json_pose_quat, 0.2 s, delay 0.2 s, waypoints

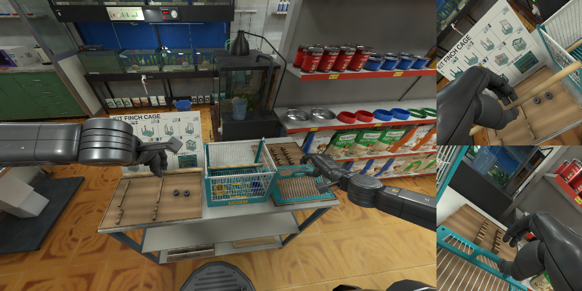R 434 -418 128, 47 1 -88, 88 3 47, 28, tips 15 25 124, 24 69 125, 6 68 125, -10 40 66, -21 39 60. L 361 146 264, -6 0 -100, -100 0 6, 8, tips 15 -36 124, 23 -58 125, 6 -58 125, -10 -42 56, -22 -41 51. Base. Head -5 43. Camera 72 -7 628, 73 -6 -68, -9 -100 0
{"right": {"position": [0.434, -0.418, 0.128], "rotation": [0.170, 0.675, 0.697, 0.171], "gripper": 0.028, "thumb": [0.015, 0.025, 0.124], "index": [0.024, 0.069, 0.125], "middle": [0.006, 0.068, 0.125], "ring": [-0.010, 0.040, 0.066], "little": [-0.021, 0.039, 0.060]}, "left": {"position": [0.361, 0.146, 0.264], "rotation": [0.018, 0.708, -0.706, -0.021], "gripper": 0.008, "thumb": [0.015, -0.036, 0.124], "index": [0.023, -0.058, 0.125], "middle": [0.006, -0.058, 0.125], "ring": [-0.010, -0.042, 0.056], "little": [-0.022, -0.041, 0.051]}, "base": [0.000, 0.000, 0.000], "head": [-0.086, 0.751]}

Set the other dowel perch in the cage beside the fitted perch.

{"right": {"position": [0.435, -0.419, 0.127], "rotation": [0.164, 0.678, 0.697, 0.169], "thumb": [0.015, 0.025, 0.125], "middle": [0.006, 0.068, 0.126], "ring": [-0.010, 0.040, 0.067]}, "left": {"position": [0.382, 0.051, 0.264], "rotation": [0.017, 0.708, -0.706, -0.020], "gripper": 0.000, "thumb": [0.016, -0.047, 0.121], "index": [0.023, -0.052, 0.123], "middle": [0.006, -0.053, 0.122], "ring": [-0.011, -0.042, 0.056], "little": [-0.021, -0.041, 0.052]}, "head": [-0.085, 0.749]}
